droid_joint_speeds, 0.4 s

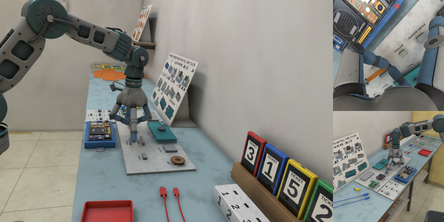R joints 57 -59 29 86 1 66 24, 579 -131 42, -1 -1 -100, 92 -39 -1, 6, tips 0 -12 128, 114 0 146, 0 12 128, -114 0 147. Torso joints 430. Camera 177 -834 389, 60 74 -31, 80 -60 11

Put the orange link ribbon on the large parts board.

[-0.09, 0.26, 0.29, -0.25, -0.06, -0.04, -0.08, 0.98, 0.000, 0.000, 0.000, 0.008, 0.000, -0.005, 0.000, 0.000, 0.000, -0.008, 0.000, -0.005, 0.000]
